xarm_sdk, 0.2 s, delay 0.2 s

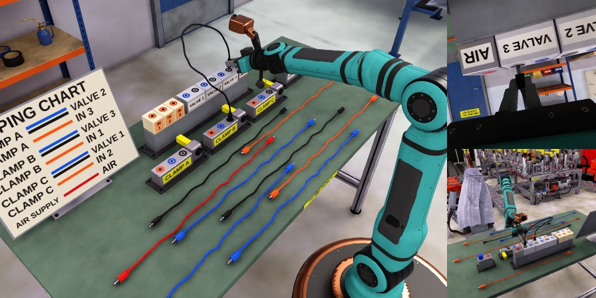R 831 -96 170, 91 7 -41, -8 100 0, 14. Base. Camera -70 816 908, 53 -51 -67, -70 -72 0
arm.set_servo_cartesian([830.8, -96.4, 170.2, 179.8, 65.7, -175.8])
arm.set_gripper_position(112)
base.move(0.0, 0.0, 0.0)

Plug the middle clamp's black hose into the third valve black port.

arm.set_servo_cartesian([830.4, -96.4, 165.6, 179.8, 65.4, -175.9])
arm.set_gripper_position(0)
base.move(0.1, -0.1, 0.0)
